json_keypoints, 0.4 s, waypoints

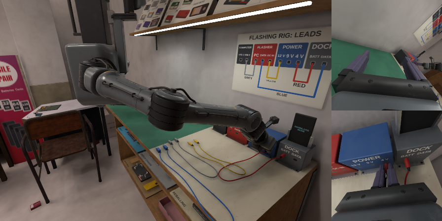R 736 -293 49, 64 33 -70, 46 -89 0, 11. L 411 258 104, 98 -19 -7, -13 -87 47, 94. Base. Camera 256 -880 478, 6 93 -36, 100 -8 -3
{"right": {"points": [659.6, -333.5, 132.8, 729.0, -279.8, 49.5, 743.0, -306.9, 49.3]}, "left": {"points": [292.9, 280.5, 112.9, 403.1, 208.6, 131.3, 417.9, 307.8, 77.2]}, "base": [0.0, 0.0, 0.000]}

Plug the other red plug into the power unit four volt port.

{"right": {"points": [666.5, -330.0, 139.7, 734.6, -283.3, 52.1, 743.8, -301.0, 52.1]}}
